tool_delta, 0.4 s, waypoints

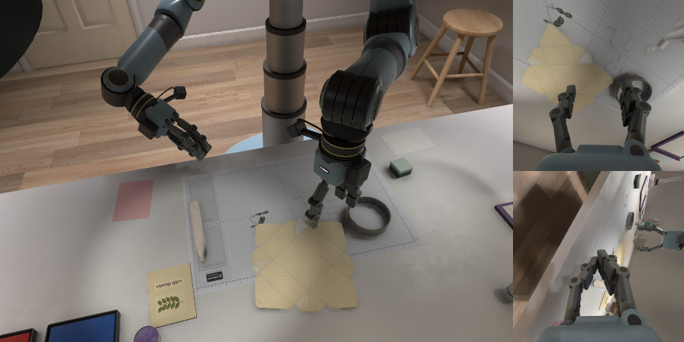R -138 538 563, 76 51 -40, 45 -86 -23, 0. L 112 516 384, -2 100 -6, 77 5 64, 74. Camera 580, -3 73 68, 100 4 0

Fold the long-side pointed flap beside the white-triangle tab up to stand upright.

R513496506492499501501 L492480538492503490500
